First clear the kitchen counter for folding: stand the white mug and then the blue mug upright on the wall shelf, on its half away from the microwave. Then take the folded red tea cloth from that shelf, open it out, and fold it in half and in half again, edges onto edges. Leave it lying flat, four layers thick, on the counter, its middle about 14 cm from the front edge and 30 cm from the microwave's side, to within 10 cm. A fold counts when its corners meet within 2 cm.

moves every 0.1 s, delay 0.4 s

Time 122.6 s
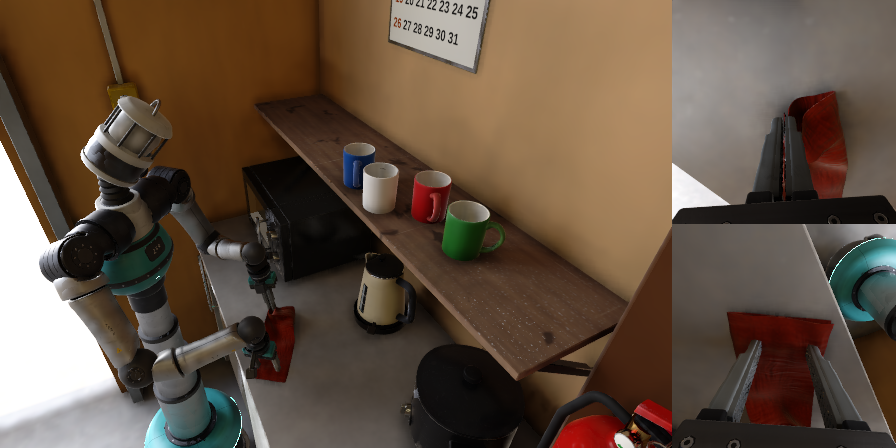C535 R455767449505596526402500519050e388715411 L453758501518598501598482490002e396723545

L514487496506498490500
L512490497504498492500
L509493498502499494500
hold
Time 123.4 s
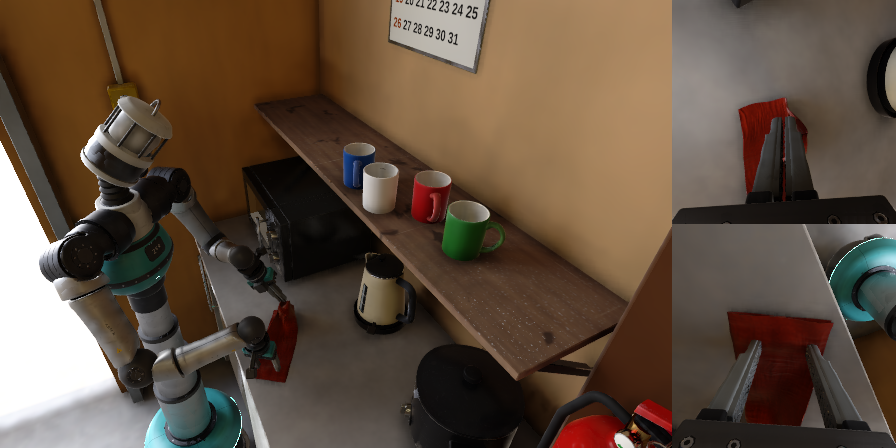C535 R455767449505596526402500519050e388715411 L463748499545588516589456491002e402722542

hold
L502500499501499498500
L505500499504497496500
L508501498507495494500
L511501497510493491500
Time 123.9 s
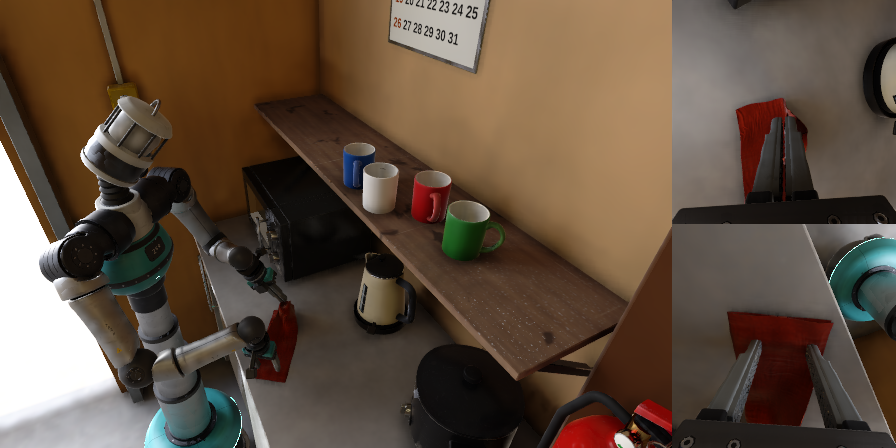C535 R455767449505596526402500519050e388715411 L463748499545588517589456491002e402723541

L512500496511492489500e503504477
L512499495512492488500e496506471
L512499495512492489500e495505470
L511499496511492490500e496503473
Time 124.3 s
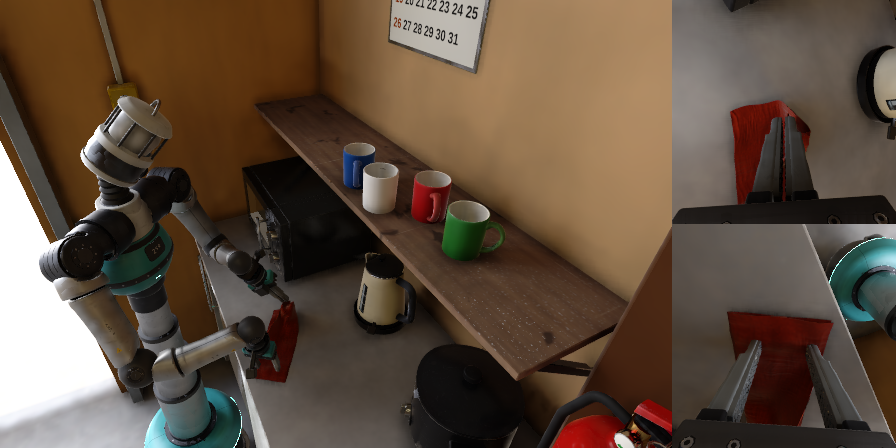C535 R455767449505596526402500519050e388715411 L465748499549584523587452492002e403723539

L508500497508494492500e496502480
L505499498505497494500e496501488
hold
L500500500501500499500
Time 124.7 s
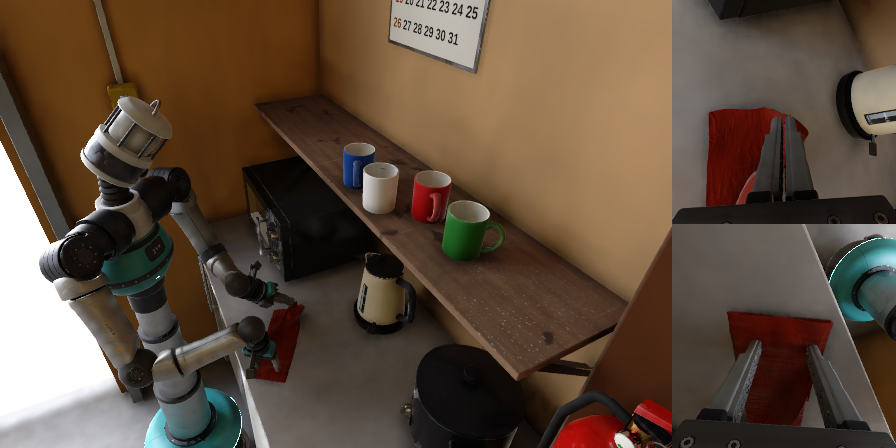C535 R455767449505596526402500519050e388715411 L471748497558568546578438493002e403725525

hold
hold
L494503503499500500500e489503502
L488505506498501499500e477505504
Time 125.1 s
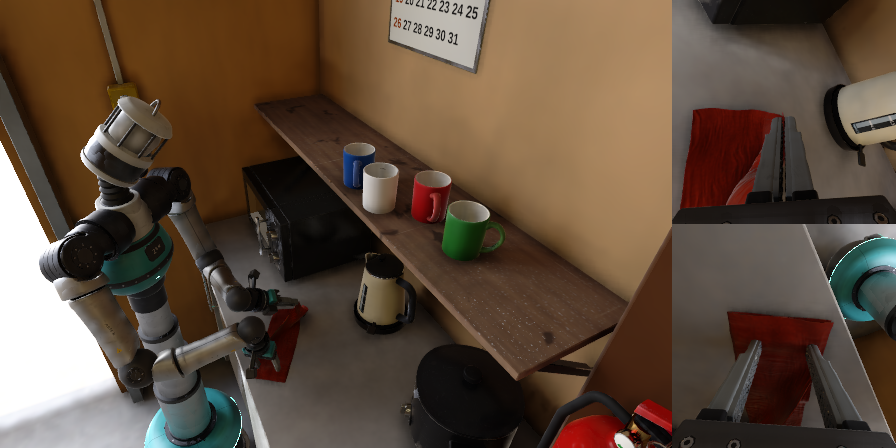C535 R455767449505596526402500519050e388715411 L473748496560560553574433492002e402725521

L484506508498502498500e470505507
L482507509498502497500e469504510
L482510508498502497500e473502513
L484511507498502497500
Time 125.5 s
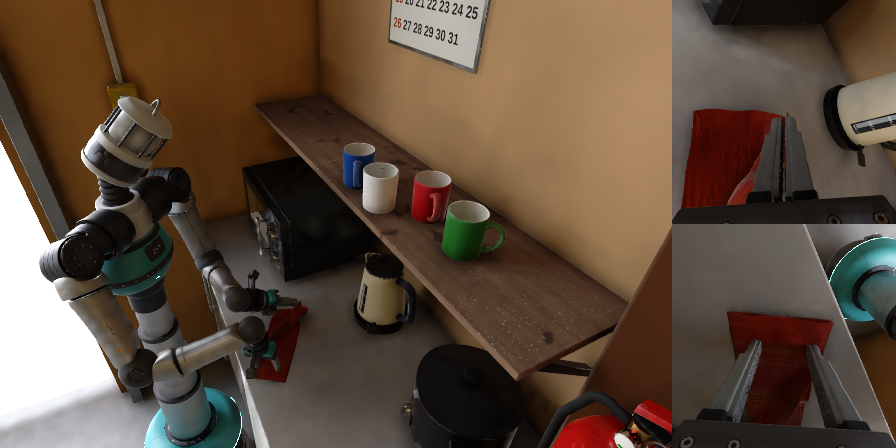C535 R455767449505596526402500519050e388715411 L472748497560560553574433492002e400726522

L486511506498502498500
L487512505498502498500
L488512504498501498500
L489511503498501498500
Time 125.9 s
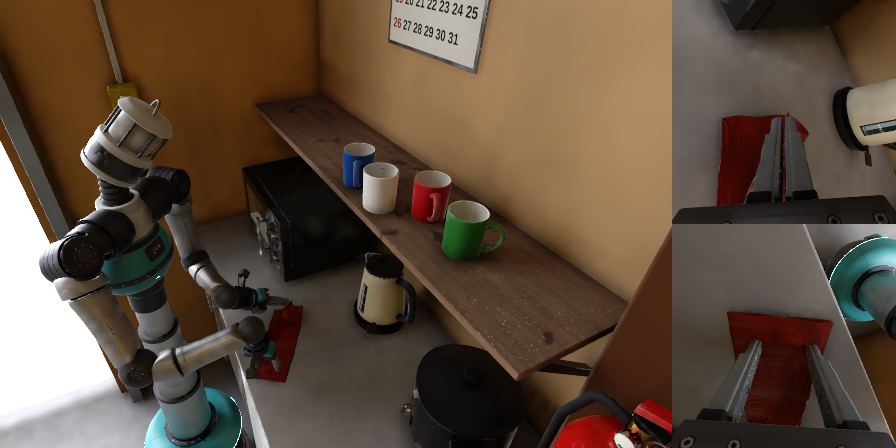C535 R455767449505596526402500519050e388715411 L464752501564559548570429493002e385727528

L492510502499502498500
L494508502
hold
L499501500499500500500
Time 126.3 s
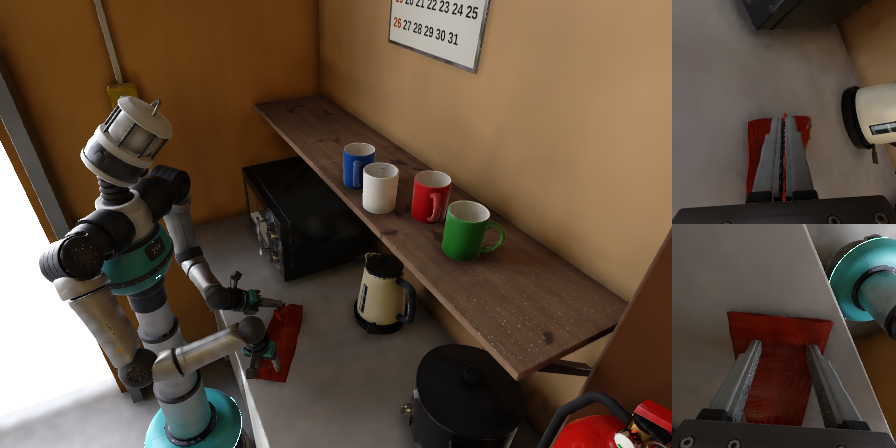C535 R455767449505596526402500519050e388715411 L458757503567559545568427494002e380727533

hold
hold
hold
L501499499501498498500
